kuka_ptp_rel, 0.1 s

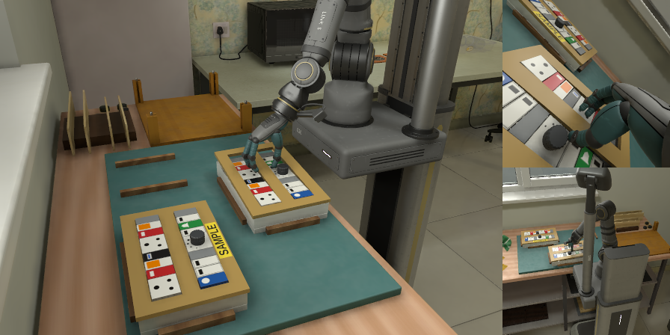R joints -52 3 -17 146 -95 18 126, 363 161 885, 1 4 -100, 100 1 2, 34, tips 12 16 105, 20 62 105, 6 62 105. Torso joints 536. Base. Camera 681 949 1321, -30 -83 -46, -94 34 0

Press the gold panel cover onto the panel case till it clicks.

PTP_REL {A1 0.04, A2 0.50, A3 0.05, A4 0.02, A5 -1.49, A6 -0.03, A7 1.66}
